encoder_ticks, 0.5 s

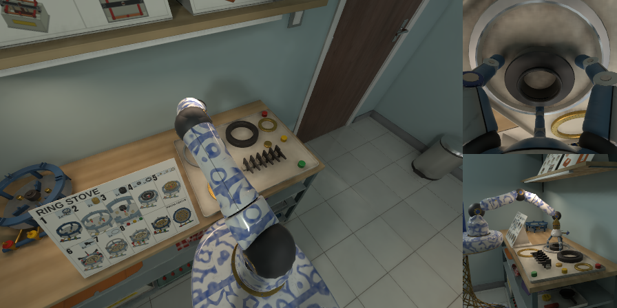R joints -9 67 -27 67 31 54 127, 643 -54 824, -1 0 -100, -86 -52 1, 122, tips 0 -69 146, 60 35 147, -60 35 147. Torso joints 582. Base. Camera 7 117 1600, 55 -28 -79, -46 -89 0
1946,2810,1741,2808,2403,2658,3488,122,0,-69,146,60,35,147,-60,35,147,582,0,0,2048

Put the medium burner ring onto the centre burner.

1947,2808,1741,2810,2403,2657,3486,112,0,-62,146,56,33,147,-56,33,147,582,0,0,2048
